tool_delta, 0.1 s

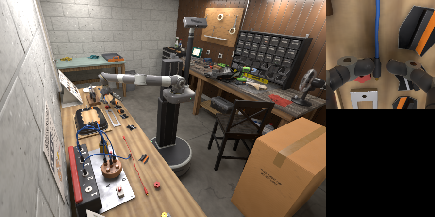R -508 831 1530, 6 100 3, 88 -7 47, 17, tips 0 -21 158, 30 125 157, 0 19 160, -30 123 158. Base. Camera 867, 3 49 87, 100 -5 0

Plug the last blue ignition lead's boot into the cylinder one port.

R500499504500500500501t500500500m500500500r500503498 B500500500
